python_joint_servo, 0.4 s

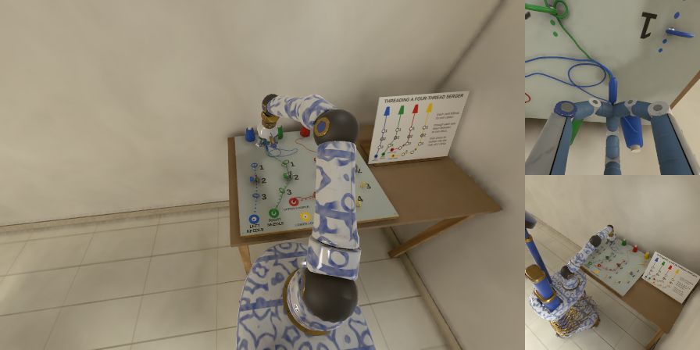R joints 17 52 37 72 -34 51 -45, 697 52 838, 26 6 -96, 34 93 15, 0, tips 0 -7 133, 6 4 133, -6 4 134. Torso joints 438. Base. Head -6 51. Camera 15 143 1456, 62 -7 -78, -11 -99 0
arm.servo_j([0.289, 0.903, 0.638, 1.255, -0.596, 0.882, -0.794])
arm.gripper.move(0.000)
arm.move_thumb(0.000, -0.007, 0.133)
arm.move_index(0.006, 0.004, 0.133)
arm.move_middle(-0.006, 0.004, 0.134)
torso.move(0.438)
base.move(0.000, 0.000, 0.000)
head.move(-0.113, 0.897)

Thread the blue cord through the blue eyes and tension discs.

arm.servo_j([0.208, 0.868, 0.579, 1.331, -0.620, 0.794, -0.616])
arm.move_thumb(0.000, -0.004, 0.131)
arm.move_index(0.002, 0.001, 0.130)
arm.move_middle(-0.002, 0.001, 0.130)
head.move(-0.111, 0.897)
